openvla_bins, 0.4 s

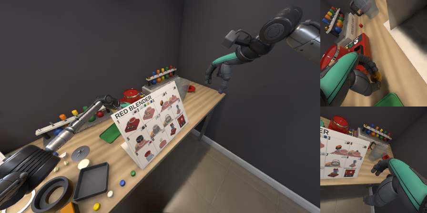R 218 -85 429, -1 78 62, -26 -60 76, 63, tips 15 7 125, 24 85 125, 6 85 125, -10 40 66, -22 39 59. L -208 69 721, 0 77 64, -61 51 -61, 23, tips 15 -27 124, 23 -66 125, 6 -65 125, -10 -40 59, -21 -40 53. Base. Head 0 36. Camera 571, 0 -78 -63

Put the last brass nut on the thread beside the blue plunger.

128 128 128 128 128 128 167 128 128 128 128 128 128 128 128 128 128 128 128 128 128 128 128 127 127 128 128 128 21 128 126 127 128 128 128 128 129 128 128 127 127 128 127 126 128 128 128 128 128
